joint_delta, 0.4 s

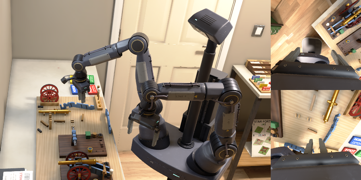R joints 83 0 19 100 -15 68 -35, 168 -547 122, -12 6 -99, -39 -92 0, 21. L joints -49 31 0 78 -13 86 51, 372 -65 251, 0 0 -100, 0 -100 0, 110. Torso joints 477. Base. Camera 1512 482 1208, -76 -41 -50, -54 83 14

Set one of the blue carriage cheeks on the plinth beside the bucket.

R553565478430508522578500 L500500500500500500500500 B500500500
